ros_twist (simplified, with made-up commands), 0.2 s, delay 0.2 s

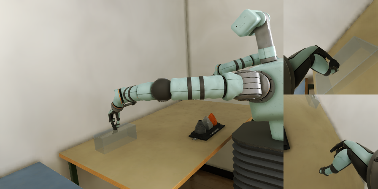R 499 -290 148, 0 0 -100, 89 46 0, 41, tips 13 3 104, 13 75 105, 5 37 62. L 728 344 110, 0 0 -100, -100 6 0, 12, tips 13 -22 104, 14 -57 105, 5 -36 60. Base. Camera -160 1089 507, 66 -73 -20, -75 -66 -8

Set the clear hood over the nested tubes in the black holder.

right_twist: {linear: {x: 0.000, y: 0.000, z: 0.000}, angular: {x: 0.00, y: 0.00, z: 0.00}}
right_gripper: {position: 0.040}
right_thumb: {thumb_x: 0.000, thumb_y: 0.000, thumb_z: 0.000}
right_index: {index_x: 0.000, index_y: 0.000, index_z: 0.000}
right_middle: {middle_x: 0.000, middle_y: 0.000, middle_z: 0.000}
left_twist: {linear: {x: -0.041, y: -0.044, z: 0.125}, angular: {x: 0.00, y: 0.00, z: 0.00}}
left_gripper: {position: 0.000}
left_thumb: {thumb_x: 0.000, thumb_y: 0.000, thumb_z: 0.000}
left_index: {index_x: 0.000, index_y: 0.000, index_z: 0.000}
left_middle: {middle_x: 0.000, middle_y: 0.000, middle_z: -0.008}
cmd_vel: {linear: {x: 0.000, y: 0.000}, angular: {z: 0.00}}
